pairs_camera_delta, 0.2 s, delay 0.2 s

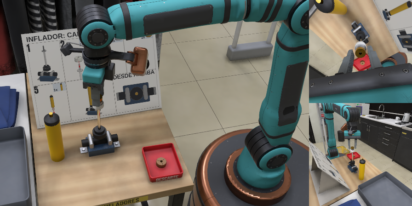R -155 -17 1092, -7 73 68, 13 -67 73, 34. Camera 1742, 6 -73 -69

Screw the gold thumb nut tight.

position x=+0 y=-1 z=+0 rotation rx=+0.0 ry=+0.2 rz=+0.1 grip=-34
